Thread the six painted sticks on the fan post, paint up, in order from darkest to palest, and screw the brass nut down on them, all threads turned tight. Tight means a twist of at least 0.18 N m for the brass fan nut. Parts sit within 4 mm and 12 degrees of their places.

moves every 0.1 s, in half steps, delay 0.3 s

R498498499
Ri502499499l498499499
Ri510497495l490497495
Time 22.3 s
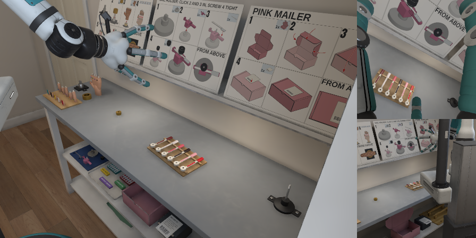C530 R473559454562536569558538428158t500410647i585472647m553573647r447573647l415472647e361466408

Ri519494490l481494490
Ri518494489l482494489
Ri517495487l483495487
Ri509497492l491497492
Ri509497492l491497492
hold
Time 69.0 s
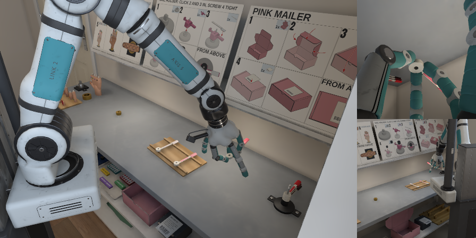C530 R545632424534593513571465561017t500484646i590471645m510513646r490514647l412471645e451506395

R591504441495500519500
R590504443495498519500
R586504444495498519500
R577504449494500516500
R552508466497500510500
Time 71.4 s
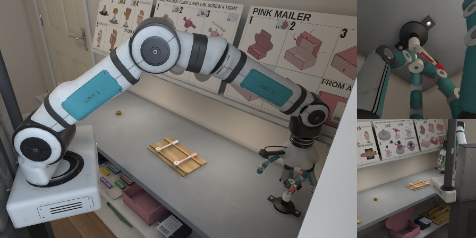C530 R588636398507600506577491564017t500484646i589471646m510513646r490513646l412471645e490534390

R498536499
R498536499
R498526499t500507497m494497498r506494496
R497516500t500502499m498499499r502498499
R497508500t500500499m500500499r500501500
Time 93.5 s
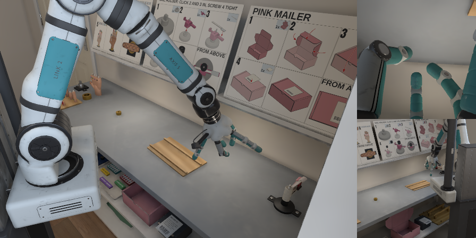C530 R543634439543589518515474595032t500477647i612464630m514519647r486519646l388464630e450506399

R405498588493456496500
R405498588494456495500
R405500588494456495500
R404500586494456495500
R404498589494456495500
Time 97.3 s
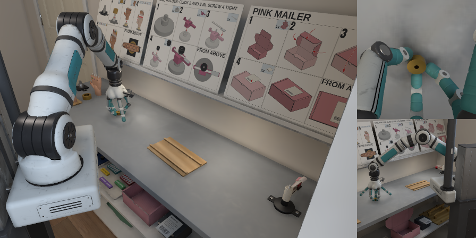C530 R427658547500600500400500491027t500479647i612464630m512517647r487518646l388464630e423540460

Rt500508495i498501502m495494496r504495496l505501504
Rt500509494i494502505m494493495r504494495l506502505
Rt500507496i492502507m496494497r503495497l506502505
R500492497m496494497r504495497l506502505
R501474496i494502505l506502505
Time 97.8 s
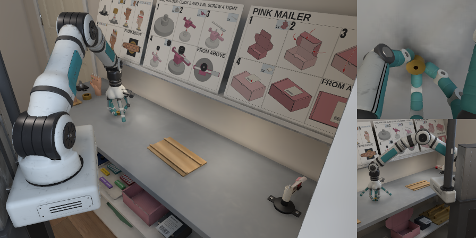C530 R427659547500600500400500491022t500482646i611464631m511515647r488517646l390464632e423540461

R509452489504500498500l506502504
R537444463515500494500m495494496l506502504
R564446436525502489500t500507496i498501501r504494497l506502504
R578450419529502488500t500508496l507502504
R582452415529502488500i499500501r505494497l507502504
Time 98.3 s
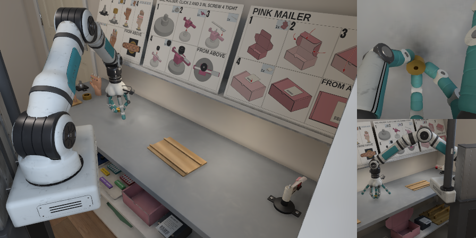C530 R429652545501600503400501491022t500482646i601467639m511515647r488517646l400467639e424537458

R583456413527502486500t500509496i496501502m495493496
R582460415524504487500t500509495r505493496l504501502
R584466416520504488500t500510495m494493496l503501501
R586472416517506489500i496501502
R588478414512506489500i496501502r506493496
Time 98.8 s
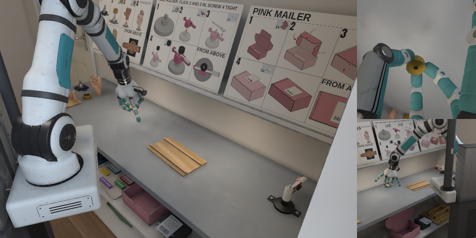C530 R451639524512595529401514495022t500482646i597468641m511514646r488517646l408470644e429514433

R586482413506508490500t500509495i496502502m494492495
R589488413501510490500
R591494414496510492500i497501501
R592496413495512493500
R592496413495512493500
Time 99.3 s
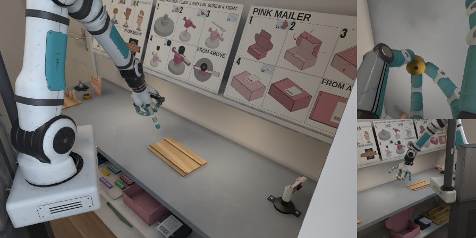C530 R475633502523589540403524503022t500482646i592470644m511515646r488517646l411471645e432505413

R592498413495512493500
R592498413494512492500
R593498411492510494500
R593498411494510495500
R593498411494512495500
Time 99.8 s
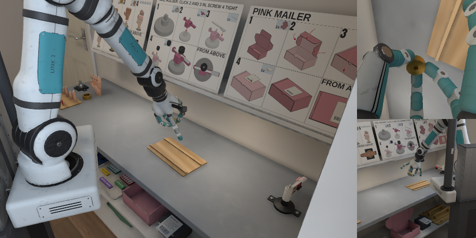C530 R501633479532589534405530512022t500482646i589471645m511515646r488517646l411471645e435503405

R593496411491512495500
R593498411491510495500
R593498411493510496500
R593498411491510498500
R593498411492510501500
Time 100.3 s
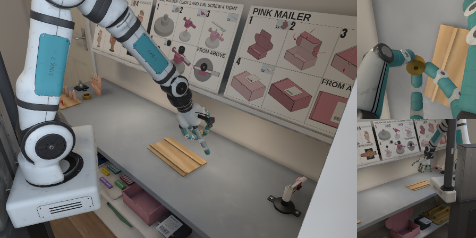C530 R526633456539589525408535518022t500482646i589471645m511515646r488517646l411471645e441504401

R592500413492508506500
R593500411491506511500
R593498411490504515500
R592498413490504521500
R592500413490502528500
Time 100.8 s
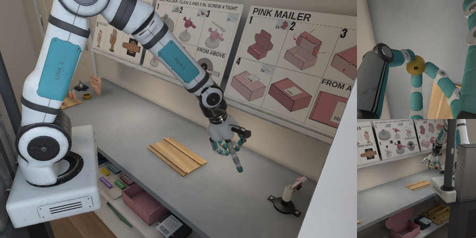C530 R551633432538591516409534523022t500482646i589471645m511515646r488517646l411471645e454508398

R590500411490502531500
R584500419490502528500t500509496m493493495
R576500428491500526500
R559500445492500522500
R541502464494500513500
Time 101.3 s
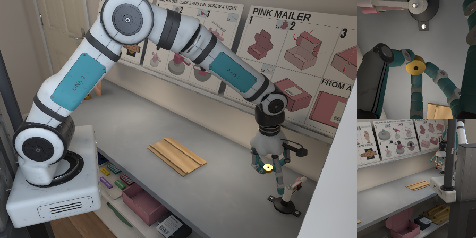C530 R576634408515599506404514523022t500482646i589471645m511515646r488517646l411471645e476520394

R521500484498500506500
hold
hold
hold
hold
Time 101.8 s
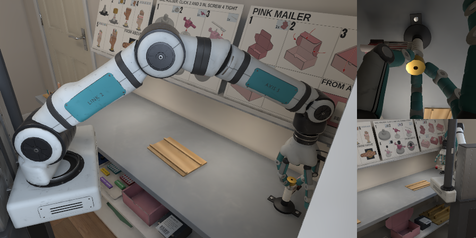C530 R588634398501600502403500522022t500482646i589471645m510515646r488517646l411471645e492536391

hold
R499498502
hold
hold
hold
R497500497
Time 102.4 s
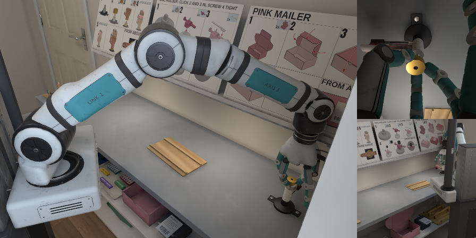C530 R588634398501600501403501522022t500482646i589471645m510515646r488517646l411471645e492536391

R495504496
R494506495
R494506495
R497506497
R498508499
R498510499
R497508500
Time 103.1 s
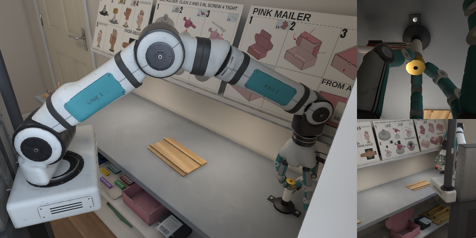C530 R588636398501600501403501522022t500482646i589471645m510515646r488517646l411471645e492536391

R497506500
hold
hold
R497500500500540500500
R497500500502582501500
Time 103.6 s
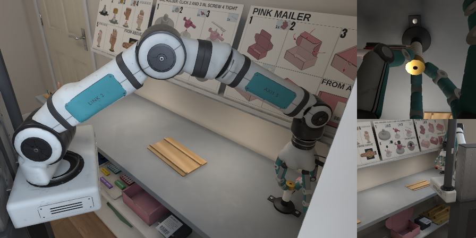C530 R588638398501600501403501522022t500481646i589471645m510514646r488516646l411471645e492537391

R498500499502598501500
R498498499502600501500
R498498499502604501500
R498498499502606501500
R498498499502606501500
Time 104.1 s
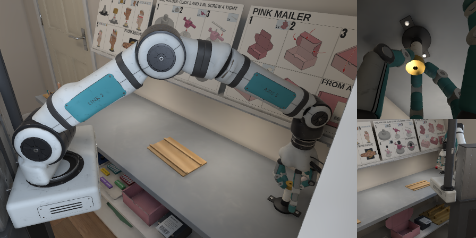C530 R588638398501600501424500565022t500481646i589471645m510514646r488516646l411471645e492537391

R498498499502606501500
R498498499502606501500
R498498499502606501500
R498498499502608501500
R500498497502608501500
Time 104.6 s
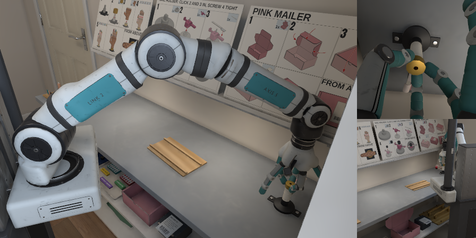C530 R588638398501600501503499600022t500482646i589471645m511515646r489517646l411471645e492537391

R500500497502606501500
R498500496502606501500
R497498497502606501500
R497498497502606501500
R498500496502606501500m491493495r504491495
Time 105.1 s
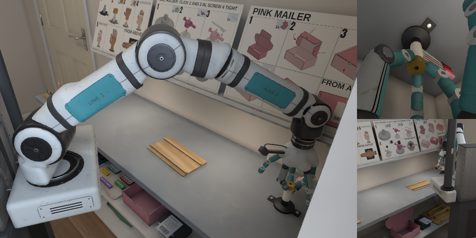C530 R588638398501600501586498550022t500482646i589471645m511515646r489517646l411471645e492537391

R498500496502608501500
R497498497502608501500
R497498497502606501500
R497500497502606501500
R497500497502606501500
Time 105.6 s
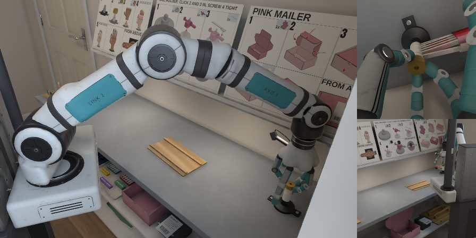C530 R588638398501600501589499454022t500482646i589471645m512515646r489517646l411471645e493537391

R497498497502606501500
R497500497502608501500
R497500497502608501500
R496500499502606501500t501510495m492495496r505494496
R496500499502606501500
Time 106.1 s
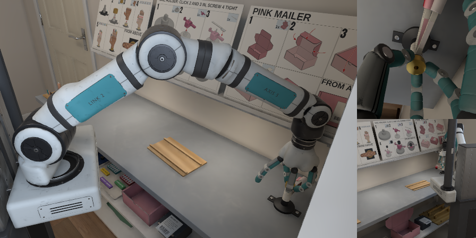C530 R588638398501600501499501400022t500482646i589471645m511514646r489516646l411471645e493537391

R496500499502604501500t500508496m493496497r504495497
R496500499502586501500t500503499m497498499r501498499
R496500499502564501500t500499500m501500500r499500500
R497500500500536500500
Rm500501500r499501500
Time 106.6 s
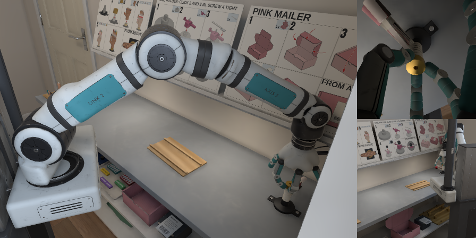C530 R588639398502600501415502447022t500481646i589471645m511514646r489516646l411471645e493537391

Rt500500499m500501500
Rt500498500m501503500r498503500
Rt500497499m502503499
Rt500497500r500501500
R497496497i511497494m501502500l489497494
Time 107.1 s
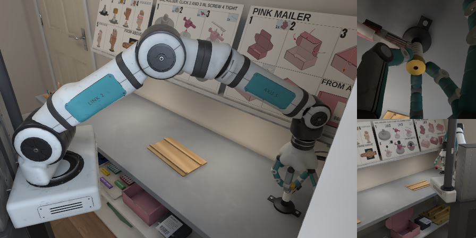C530 R588639398502600501403502475025t500479647i589471645m512515647r488517646l411471645e492537391

Ri516495491r500500501l484495491
Ri516495490m500501501r499501501l484495490
Ri513496490l488496491
Ri509497493m500501500l492497493
Ri506498495l494498495
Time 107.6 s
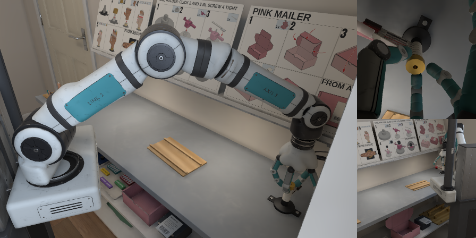C530 R588639398502600501403502475031t500476647i598468640m514519646r487519646l402468640e492537391

R498498499500482500500
R500498500500444500500
R500498500498412499500
R499498502498400499500
R499498502498398499500
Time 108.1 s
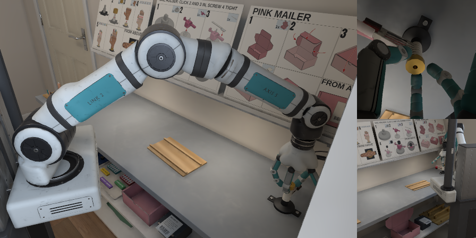C530 R588639398502600501404502473032t500476647i612464630m514520647r486520647l388463630e492537391

R500498500498398499500
R500498500498398499500
R498498499500398500500
R498498499500398500500
R498498499498398499500
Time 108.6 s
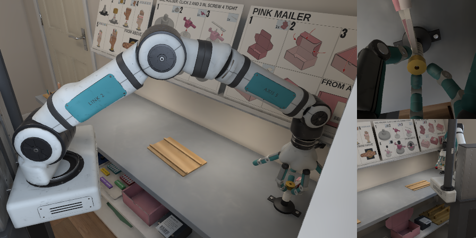C530 R588639398501600501465501406033t500476647i612464630m514520646r486520647l387463629e493537391

R498498499500396497500
R498498499500396497500
R498498499498398499500
R497498500498398499500
R498498499498398499500
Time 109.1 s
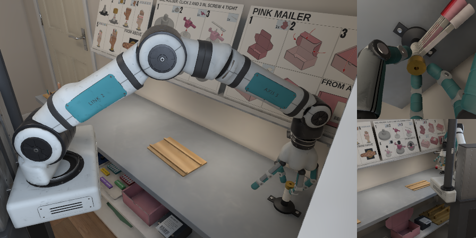C530 R588639398501600501558500418033t500476647i612464630m514520646r486520647l387463629e493538391

R498498499498398499500
R498498499498398499500
R498498499498396499500
R498498499498396499500
R497498500498398499500
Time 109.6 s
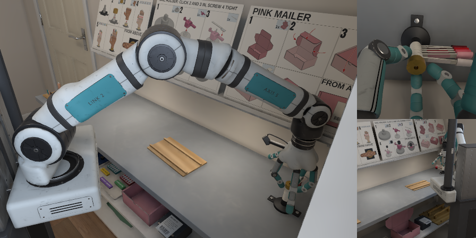C530 R588639398501600501600499501033t500476647i612464630m514520646r486520647l387463629e493537391

R497498500498398499500
R498498499498398499500
R498498499498398499500
R498498499498398499500
R498498499498398499500
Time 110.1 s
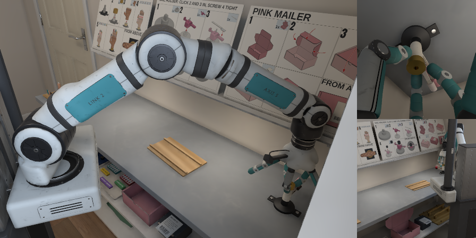C530 R588639398501600501555498584033t500476647i612464630m514520646r486520647l387463629e493537391

R498498499498396499500
R498498499498396499500
R497498500498398499500
R497498500498398499500
R498498499498402499500t500502500m499498500r501498500
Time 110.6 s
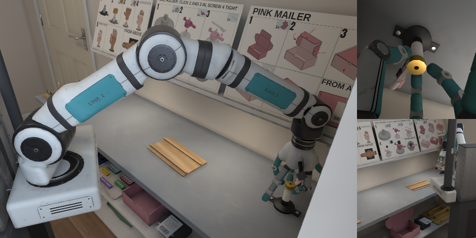C530 R588639398501600501462499592033t500476647i612464630m514520646r486520647l387463629e493538391

R498498499501420498500t500505500m497496500r503496500
R498498499501452498500t500505500r503496500
R498498499500516500500t500505500m497496500r503496500
R498498499500572500500t500500499m497496500r501499500
R498498499502596501500t500503498m499498498r502497498
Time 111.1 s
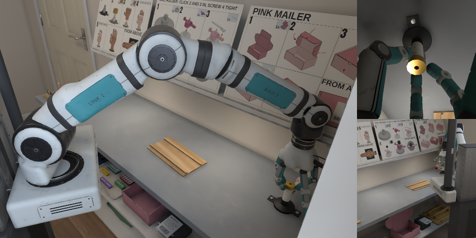C530 R588639398501600501404501527029t500478647i612464630m513518647r487518647l387463629e493538391

R498498499502602501500t500507496i497501502m496495496r504494496l502501502
R500498500502602501500t500511495i494502505m493493495r505492495l506502505
R499498502502602501500t500511495i494502505m492493495r505492495l507502506
R497496500502604501500t500510495i494502505l506502505
R499496502502604501500i494502505l506502505
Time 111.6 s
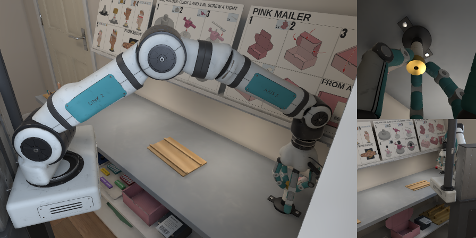C530 R588639398501600501427500568024t500480646i612464630m513515647r489516647l387463629e493538391

R500498500502602501500i494502504l506502505
R500496500502602501500i494502504l506502504
R500496500502602501500i493502504l503501502
R500498500502602501500i493502504l502501501
R498496499500602500500i493502504r506493496l503501502
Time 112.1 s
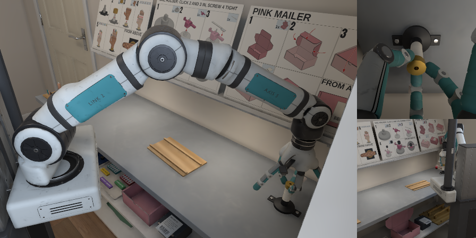C530 R588639398501600501525499597022t500482646i602467638m512515646r489515646l397467638e493538391

R498496499500604500500i493502503l504501502
R500498500502604501500
R498498499503602500500l503501502
R498498499503602500500l504501502
R498498499502604501500
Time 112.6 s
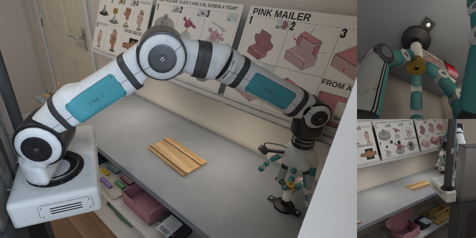C530 R588639398501600501590499543022t500482646i593470643m512515646r489515646l402468641e493538391

R498498499502604501500m492493495l501501501
R498498499502602501500l502501500
R498496499502602501500
R498498499500602500500
R497498500500602500500l501500501
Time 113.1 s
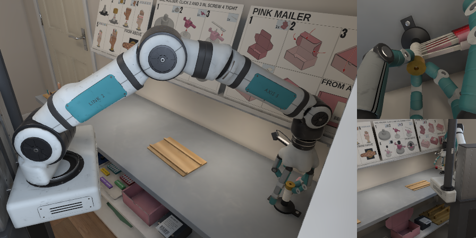C530 R588639398501600501586500449022t500482646i589471645m512515646r489515646l408470644e493538391

R497498500502604501500
R498498499502604501500
R498498499502602501500
R497498500502602501500
R497498500500602500500
